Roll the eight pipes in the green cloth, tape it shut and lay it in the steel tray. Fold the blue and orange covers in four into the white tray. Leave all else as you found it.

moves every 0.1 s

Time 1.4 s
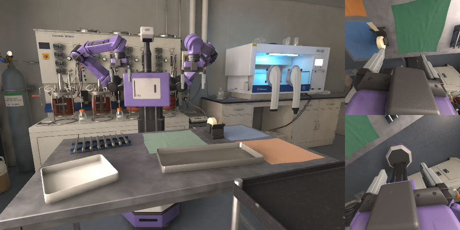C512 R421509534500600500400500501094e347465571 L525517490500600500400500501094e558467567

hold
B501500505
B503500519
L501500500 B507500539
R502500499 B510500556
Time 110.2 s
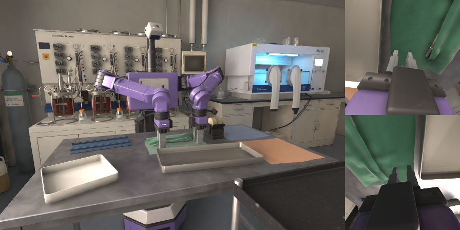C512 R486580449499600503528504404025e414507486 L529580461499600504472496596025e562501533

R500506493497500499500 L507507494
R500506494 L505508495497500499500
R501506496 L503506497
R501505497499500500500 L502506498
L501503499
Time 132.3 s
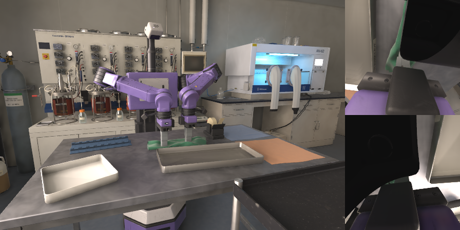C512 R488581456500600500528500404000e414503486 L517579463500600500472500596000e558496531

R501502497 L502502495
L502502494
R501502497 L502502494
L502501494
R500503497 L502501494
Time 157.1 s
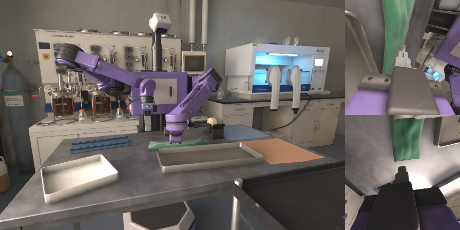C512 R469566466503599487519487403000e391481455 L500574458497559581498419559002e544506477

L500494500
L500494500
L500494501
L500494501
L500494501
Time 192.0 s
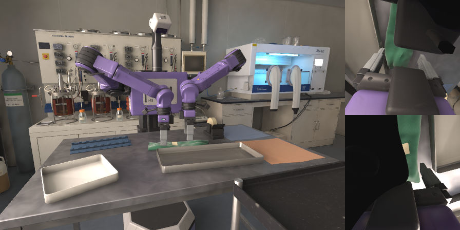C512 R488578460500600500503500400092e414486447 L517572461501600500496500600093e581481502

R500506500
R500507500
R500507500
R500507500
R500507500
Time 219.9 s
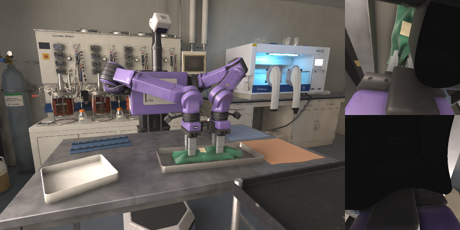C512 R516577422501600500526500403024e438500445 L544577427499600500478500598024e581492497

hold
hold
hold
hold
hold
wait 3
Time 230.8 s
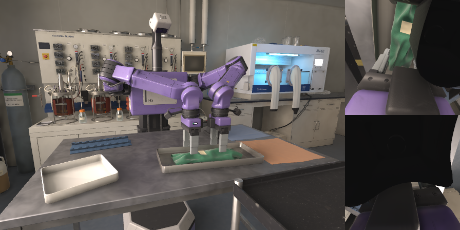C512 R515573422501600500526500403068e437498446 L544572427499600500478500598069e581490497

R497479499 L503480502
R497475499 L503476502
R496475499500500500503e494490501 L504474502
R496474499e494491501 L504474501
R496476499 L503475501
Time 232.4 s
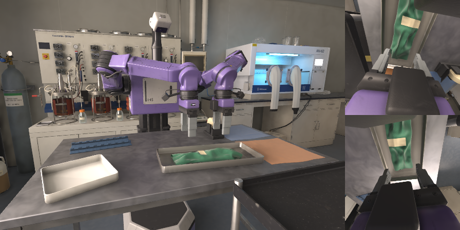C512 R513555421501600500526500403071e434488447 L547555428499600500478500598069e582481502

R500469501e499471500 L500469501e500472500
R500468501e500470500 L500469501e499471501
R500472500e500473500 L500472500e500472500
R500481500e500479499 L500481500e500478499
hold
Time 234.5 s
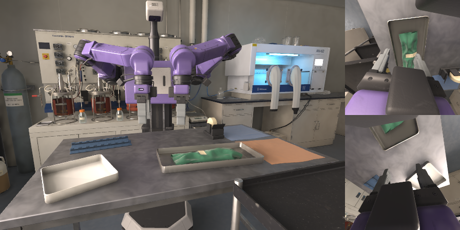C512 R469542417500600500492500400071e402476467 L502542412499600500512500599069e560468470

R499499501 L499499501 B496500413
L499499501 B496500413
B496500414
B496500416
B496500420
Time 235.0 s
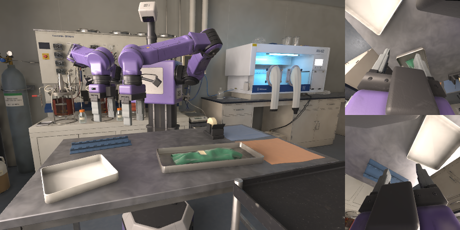C512 R429542426500600499463500407071e381476494 L460542412499600500540500591069e533468449

B496500425
B497500432
R501500500 B497500439
L501500500 B497500449
B498500459
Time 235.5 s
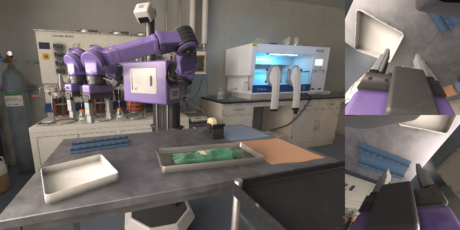C512 R402542441500600499443500418071e370476518 L429542420500600501560500580069e508468440

L502500500 B499500469
R502500499 L502500499 B499500480
B499500491
R502500499 L502500499 B493500498
B481500501
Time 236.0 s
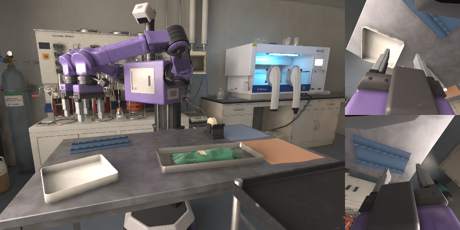C512 R396542446500600499438500422071e369476525 L421542423500600501565500576069e502468439

B464500501
B451500500
B442500499
L503496505 B437500499
B436500499
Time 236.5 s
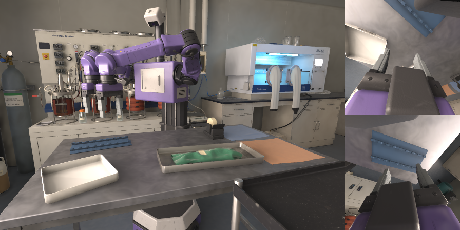C512 R411542466500600499438499421071e384476544 L436542443499600500565500576069e517468458

B440500500
B448500500
B460500500
B475500500
B490500501
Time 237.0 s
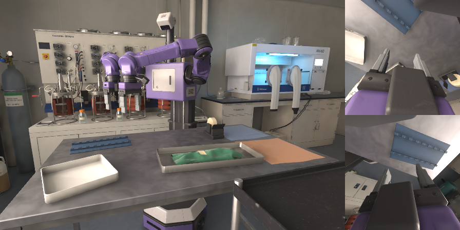C512 R426542485500600499438499422071e398476563 L451541462499600500565501576069e531468477

B498500506
B501500514
B500500524
R503498501 L503498501 B499500533
B498500541
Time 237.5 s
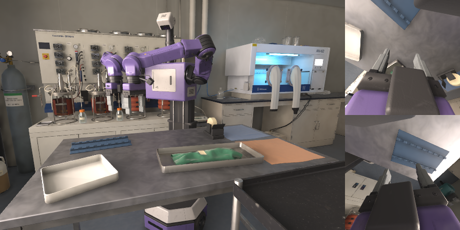C512 R429543481500600499441500419071e400476558 L456543459500600501562500578069e538468479

R503499500 B498500548
B497500554
L500501499 B497500561
B497500568
B497500574
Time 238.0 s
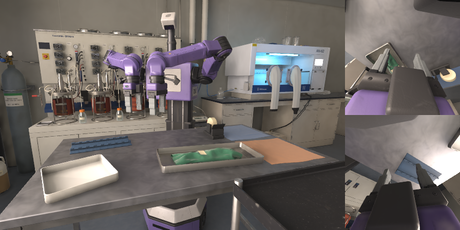C512 R456542470500600499459500409071e410476540 L486542454500600501544500590069e560468489

B497500578
R501500500 L501500500 B497500582
B497500585
B496500588
B496500589
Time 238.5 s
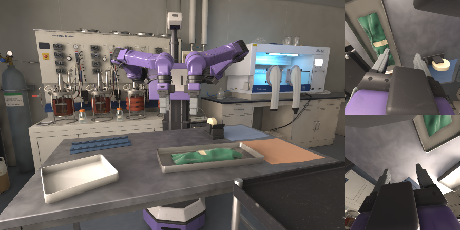C512 R490542463500600500484500401071e430476517 L523542456499600500520500598069e588468511

B496500590
B496500590
B496500589
B497500587
B497500584
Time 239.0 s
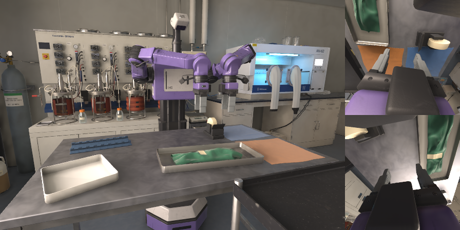C512 R535542469500600500518500402071e458476500 L569542473499600500486500599069e610468543

B497500580
B496500575
B497500569
B497500563
R499499500 B498500557
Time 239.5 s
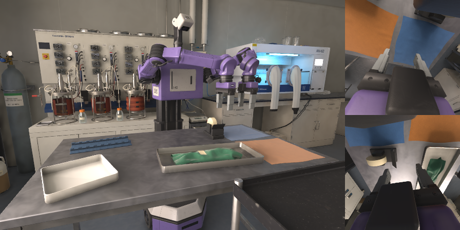C512 R566542482501600500543499409071e484476493 L598542495499600500461500592069e620468574

L499500499 B498500550
B498500542
R499500499 B498500533
B499500524
R498500499 L498499499 B499500516
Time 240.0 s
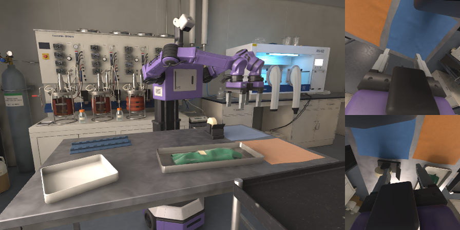C512 R582542493501600500555499416071e498476492 L611542510499600500449500586069e622468591

R498500499
hold
hold
hold
R500500500 L500500500
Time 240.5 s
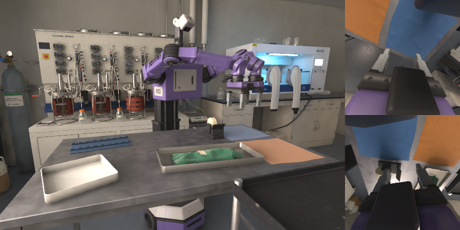C512 R582542494501600500556499417071e499475492 L612542511499600500448500585069e622468592

hold
hold
R497504508500501500495 L500504507500501500497
R494509517500503500488 L499509516500503500491
R490515530500506500500 L500515528500505500500
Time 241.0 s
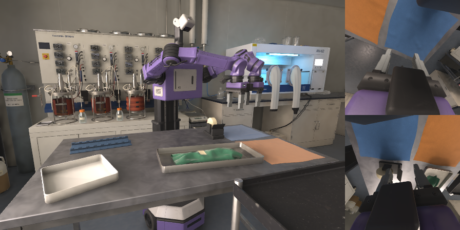C512 R581543496501600500555500416059e498475492 L612543513499600500449500586060e622468594

R487519539500507500492 L500520537500506500492
R485523545500508500500e498495501 L500523542500507500500
R484524546500508500493e501497502 L499524543500507500493
R484525546501509501500e503498503 L499524543500508500500
R484524545501509501493e507497506 L499524543501507500493
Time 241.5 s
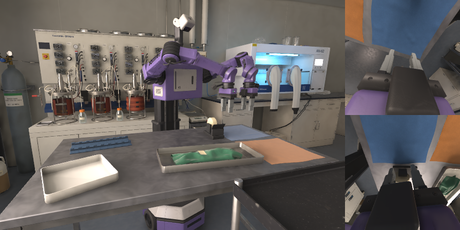C512 R576553514501600500545499410044e498473493 L612553529500600499458501591045e628471608

R484524545501509501500e509496508 L500525543501507500500
R484524545500508500494e511497509 L500524542501507500494
R485524542500507500500 L500525539500507500500
R487525537500507500497 L500525535500506500496
R489526531501506500500 L499526529500505500500e504519522
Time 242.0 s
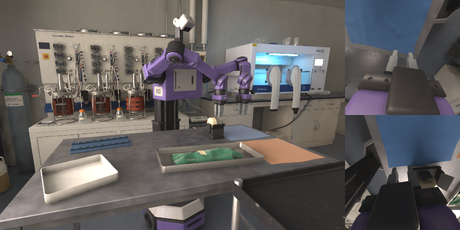C512 R569563532500600500533500406028e503472497 L612563547500600499467501594028e632478623

R491527525501505500500 L499527523501504500500e504518517
R493528518 L499527517501503500500
R495528513500502500500 L500528512501502499500
R498528507e512514504 L500529507
R499528503500501500497e510516502 L500528503500501500500
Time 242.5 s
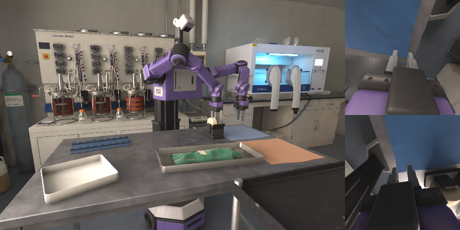C512 R567575541500600500528500404028e509475500 L612575554500600500472500596028e634484627

R500524501500500500497e508516500 L500525501
R499519500 L500519500
R500511500 L500511500
hold
hold
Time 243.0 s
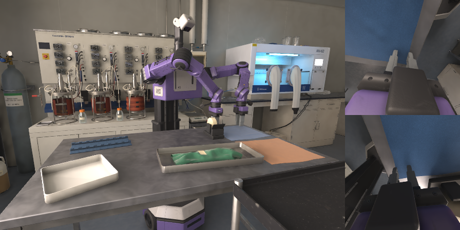C512 R567583541500600500528500404025e511480500 L612583555500600500472500596028e634486624

hold
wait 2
R500500500 L500501500
R500501500
R500502500 L500503500
R499503500 L500503500
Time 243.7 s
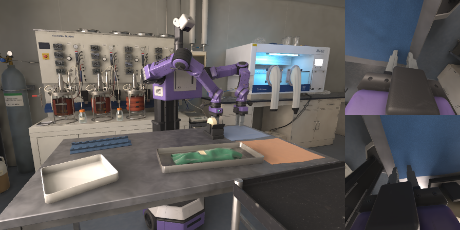C512 R567583541500600500528500404025e511480500 L612583555500600500472500596028e634487624

R499503500 L500503500
R499503500 L500503500
R500503500
R500503500500500500497 L500503500500500500493
R500503499 L500503499
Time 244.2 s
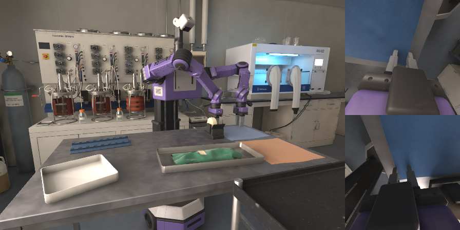C512 R567584541500600500528500404022e512481500 L612584555500600500472500596021e634487623

R501503498500500500496 L500503498500500500497
hold
R501503497500500500496 L501502498500500500497
R501503497 L502502497
R501503497500500500496 L502503497500500500495
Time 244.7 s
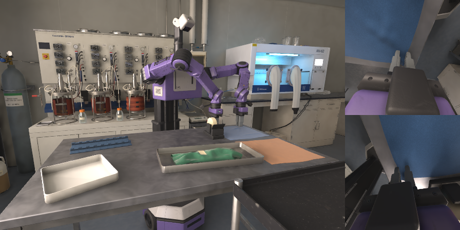C512 R567584540500600500528500404016e511481500 L612584554500600500472500596016e634487622

R501503497 L502503497
R501502496500500500497 L501502497500500500497
hold
R501503496500500500497 L502503497500500500496
L502503497
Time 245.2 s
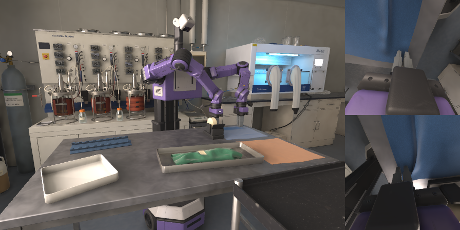C512 R567584539500600500528500404009e511481500 L612584553500600500472500596009e634486621

R500503497500500500497 L502502497500499500497
R500503497
R501503496 L502503498
R501503496 L502503498
L502503497
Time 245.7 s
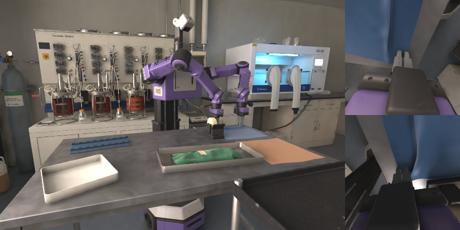C512 R567584539501600500528500404007e511481499 L612584552500600500472500596008e634486621

R500503497
hold
hold
L501503500
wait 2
R500499498 L501499499
R500495497 L501495499
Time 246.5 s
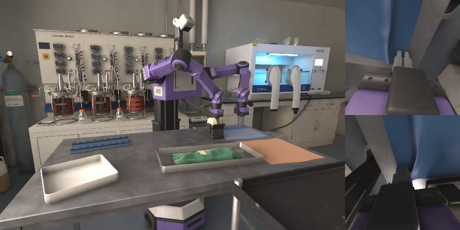C512 R567584538500600500528500404007e511481499 L612584552500600500471500596007e634486620

R501488497500501501500 L502489498500501500500
R500482496 L502483496
R501478494499500501500 L502479493
R501477491 L502477490500500500495
R502478487e489492494 L503477486
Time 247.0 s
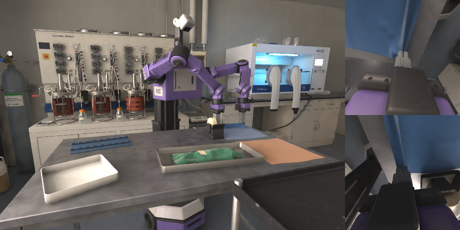C512 R568576536500600499528500404007e508476499 L613576549500600500472500596002e634483621

R503478483 L504477482
R504480480 L505479478
R505481477 L506481475
R506484475 L507485472e497495479
R506487471 L507487470
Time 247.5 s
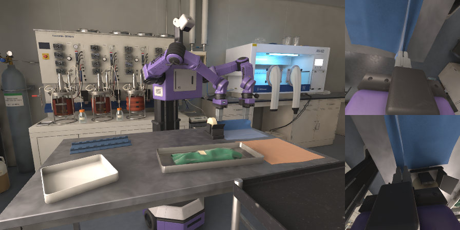C512 R570568526500600500528500404007e503474496 L615568539500600500472500596002e632479615

R506491470501500500500 L507491469
R506494470 L507494469500500500500
R505498471503500501500e493511490 L506498469501500500500
R505501472503500502500e494515490 L506502470
R505505473505500502500e496517491 L506506471502500501500
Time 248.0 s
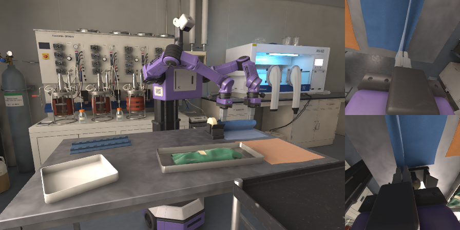C512 R572566514498600503528503404007e499477492 L618566526499600502472498596002e630478602

R505507475505500502500e498517493 L506508473502500501500
R505507479505501501500 L506508477502500501500
R504506484504500501500 L504506483502500500500
R501504491 L502504490
hold
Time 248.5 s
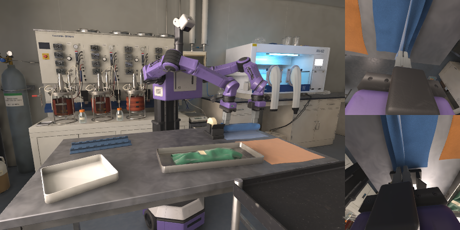C512 R574569506497600509528510405007e499483490 L620569518498600505472495596002e627481592

hold
hold
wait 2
L501500500
hold
hold
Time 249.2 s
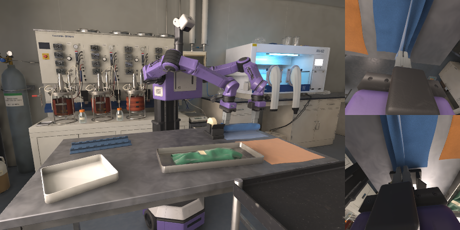C512 R574569506497600509528510405007e499483490 L620569517498600505472495596002e627482592

L501500501
R500500500
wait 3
R500502497 L501502497
R501505494501500500500 L501505494
R502509489 L502509488501500500500
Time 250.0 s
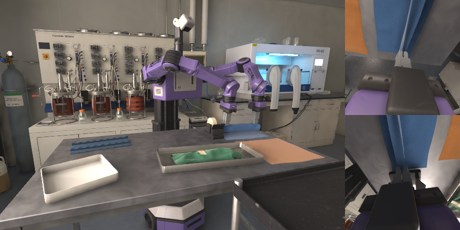C512 R574570505497599510528510405007e499483490 L620570517498600505472495596002e626482591

R503512486502500501500 L503512485502500500500
R503514484502501501500 L503513483502500500500
R503515485502500500495 L503514484
R502511490501500500500 L502510489
L501505494500500500500
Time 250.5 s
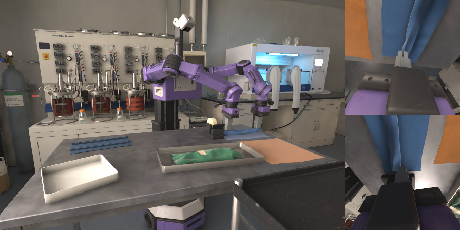C512 R575575499496599512528513405000e500488489 L622576510498600507472492596002e623487584

hold
hold
hold
R501498501499504500510
R503496503498508500500 L500501499
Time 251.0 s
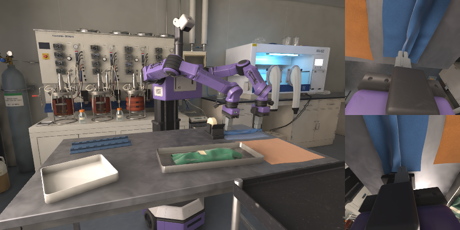C512 R576575499496599512526512404010e500489489 L621576510498600507472492596002e623487583

R505492505497514501500 L500502499
R506490507496517501505 L500502498499500500500
R506489508496520501500 L501502498
R507490508496521500507 L501502498
R506491508497522500500e506487508 L501502498
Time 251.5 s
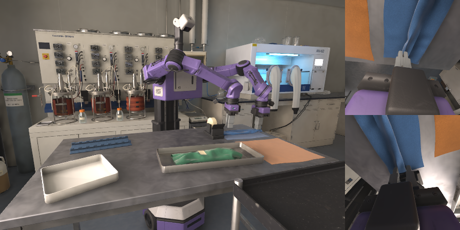C512 R578571502498600508502508400022e503482492 L622576509498600506472493596002e623488582

R505493508497522500506e507489508 L500502498499500499500
R504494508497522501500e505489508 L500502498
R502496508497521501507 L500502498
R501497509498521501500 L500502498
R501499509499522500506 L500503498499500500500
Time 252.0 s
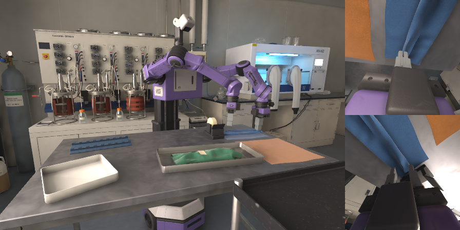C512 R580569506498600504470503405035e505477496 L622577508499600506472494596002e623488582

R501500509499522500500
R500501508499522500507 L500502498
R500500508499522500500e504491508 L501502499
R499500508499522500507e505492508 L501502498499500500500
R500500508499522500500e504492508 L500502499
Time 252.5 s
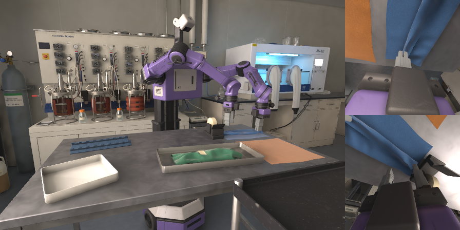C512 R580569509499600503441502420055e507473500 L622579508499600505472495596002e623489582

R500500508499521500506e505492509 L500502498
R500501509499521500500e506492510
R500501509499521500506e506491511 L500502498
R500502508499521500500e506492511 L500502498499500499500
R499503508499521500503e506493511 L500502498
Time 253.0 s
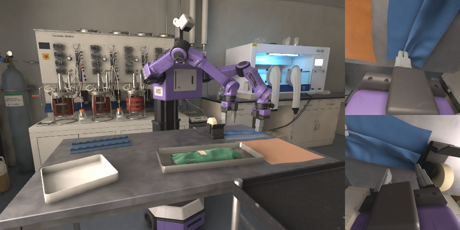C512 R580570513500600501416500445070e510469504 L622580507499600504472496596002e622489581

R500507507499520500500e507497510 L500502498
R499513507499518500500 L500502498498499500500
R499520505500515500500 L500503497
R499524505500512500500 L501504497498500500500
R499523503500510500500 L501504497498500499500
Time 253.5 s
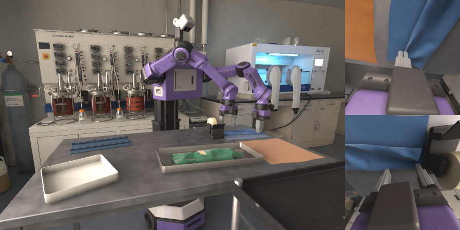C512 R580577516500600500406500467070e513470508 L622581506499600501472499596002e622490581

R499518503500507500500
R499510501
R499504501500502500500
R500501500
hold
hold
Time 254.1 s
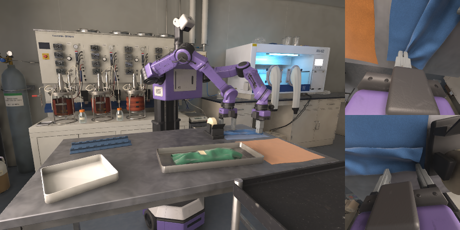C512 R580581516500600500404500472070e516472509 L623581505500600500472500596002e622490581

hold
hold
L499500500
hold
L499500499
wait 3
R500501498
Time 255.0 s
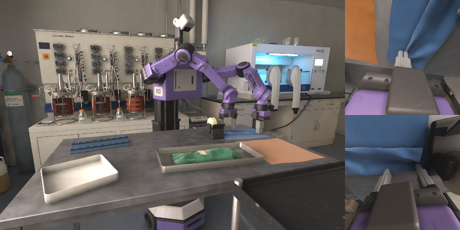C512 R580581516500600500404500472070e515472509 L622581505500600500472500596002e622490581

R501502495
R503504490
R504504487
R505503484
R505501483
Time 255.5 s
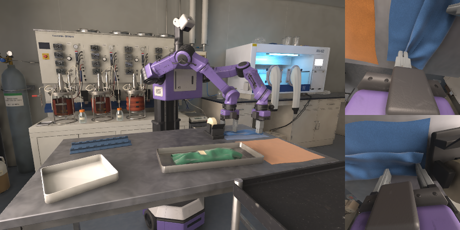C512 R581582511500600500404500472070e516474508 L622581505500600500472500596002e622490581

R505501482
R505501483e498509493
R505500482e497509492
R506500482
R505500481
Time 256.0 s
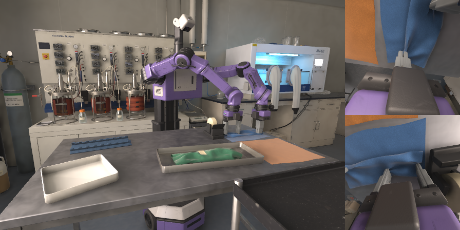C512 R583582504500600500404500472070e515478505 L622581505500600500472500596002e622490581

R506500482
R505500482
R506500482
R505500482
R505500482
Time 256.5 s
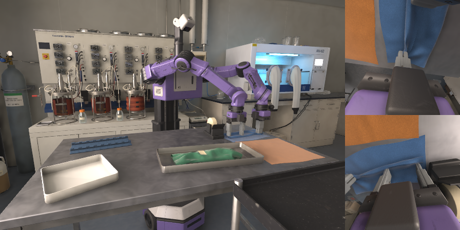C512 R585582497500600500404500472070e515482503 L622581505500600500472500596002e622490581

R505499482
R505499483
R505496485
R504493488
R503491491
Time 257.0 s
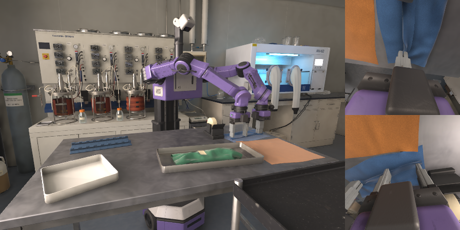C512 R587581489500600500404500472070e515485502 L622581505500600500472500596002e622490581

R502492493
R501495496
hold
hold
R500498500500498499497 L500500500500500500510
